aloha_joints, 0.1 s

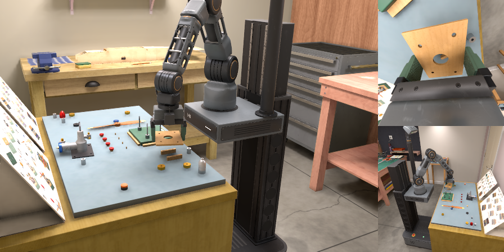R joints -34 26 117 0 37 -38, 394 222 88, 0 0 -100, -95 31 0, 89. Torso joints 532. Base. Camera 852 1285 550, -42 -84 -34, -90 44 2
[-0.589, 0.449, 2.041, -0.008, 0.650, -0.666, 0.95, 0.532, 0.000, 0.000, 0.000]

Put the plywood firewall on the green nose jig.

[-0.543, 0.397, 2.069, -0.007, 0.676, -0.385, 0.84, 0.532, 0.000, 0.000, 0.001]
